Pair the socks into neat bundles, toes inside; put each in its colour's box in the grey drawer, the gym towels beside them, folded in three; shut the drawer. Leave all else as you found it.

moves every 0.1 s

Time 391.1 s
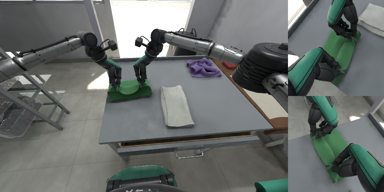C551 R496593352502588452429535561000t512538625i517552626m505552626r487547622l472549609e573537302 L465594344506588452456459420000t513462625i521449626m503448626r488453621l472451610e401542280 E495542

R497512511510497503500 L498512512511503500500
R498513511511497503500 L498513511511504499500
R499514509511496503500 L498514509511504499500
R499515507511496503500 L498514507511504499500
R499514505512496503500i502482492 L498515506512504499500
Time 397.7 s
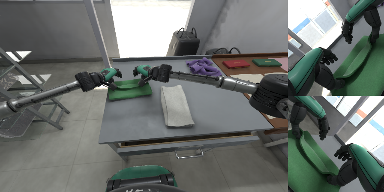C551 R494604368478593529444463574062t515508624i521585625m504585625r488586622l473588609e589551293 L460605362512593535469537412062t515492624i521415626m504415626r488414622l473412609e389556263 E495542

R499499512e493495505 L498499510
R498499512e493495505 L498499511
R498500511e493497504 L498500511
R499501511e493498504 L498500510
R499500512e493498504 L498500510
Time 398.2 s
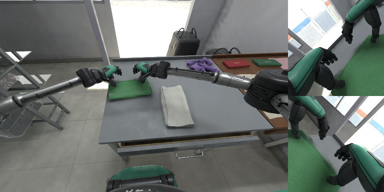C551 R493604375478593529444463574062t515508624i521585625m504585625r488586622l473588609e585549295 L459605368512593535469537412062t515492624i521415626m504415626r488414622l473412609e391555266 E495542

R498500511e493498504 L497500511
R499500511e492498504 L497500511
R498500511e492497504 L498500510
R499500510e492498503 L498500509
R499501508e493499503 L498501508
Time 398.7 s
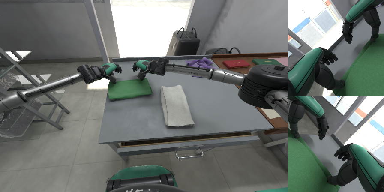C551 R492604381478593529444463574062t515508624i521585625m504585625r488586622l473588609e581548298 L458606373512593535469537412062t515492624i521415626m504415626r488414622l473412609e394555269 E495542

R499500506e495498502 L499500506
R500501504e497499502 L500501503
Re499500501
R500500500
hold
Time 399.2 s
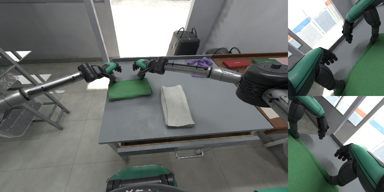C551 R492604383478593529444463574062t515508624i521585625m504585625r488586622l473588609e580547298 L457606375512593535469537412062t515492624i521415626m504415626r488414622l473412609e394554270 E495542

hold
R500496500499500500500t500503500i500497500m500497500r500498500l500497500 L500496500498501501500t500497500i500501500m500503500r500503500l500502500
R501491500497499498500t500506500i500495500m500492500r500492500l500492500 L500492500497503502500t500495500i500507500m500505500r500505500l500507500
R503486499496497496500i500495500m500495500r500490500l500490500 L500485500495505503500i500510500l500509500e499477507
R505483497494496495500t500505500i500495500m500495500r500495500l500496500 L500483498493507503500t500495500i500504500m500505500r500505500l500503500e500472508
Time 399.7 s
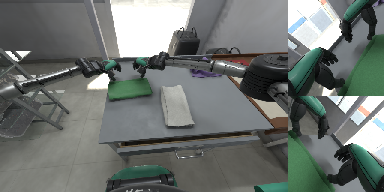C551 R493600382480595525441468574052t515513624i521580625m504579625r488578622l473579609e579542299 L457602375511595529464531412052t515488624i521422626m504419626r488419622l473420610e394549272 E495542

R510481495493496494500t500504500i500495500m500496500r500496500l500497500 L500479497491508504500t500496500i500504500m500505500r500505500l500503500
R514480493492495493500t500504500i500495500 L502479496490509505500t500496500m500505500
R521482489491495492500t500501500i500499500m500499500e511479496 L506480493490510505500t500496500r500503500
R526484485492495493500t500511498i500494499m500497499e516484494 L509482490491510504500t500493499i500505499m500502499
R527488485493496495500t500502500i500498500m500499500e518489492 L509486490492508504500t500499500i500500499
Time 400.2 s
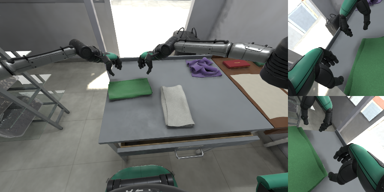C551 R503592376491599510432487572038t515521624i521574625m504575625r488576622l473578609e584530298 L460592371506599511447513416040t515480624i521427625m504425625r488424622l473422610e396539276 E495542

R523491487495497496500t500511498i500494499m500497499e516494492 L508489491494506503500i500499500
R517496490496498497500t500496501i500502501m500501501 L506494493496504502500t500502500m500499500
R512498493497499498500 L503496495497502501500
L501498498
R502499499
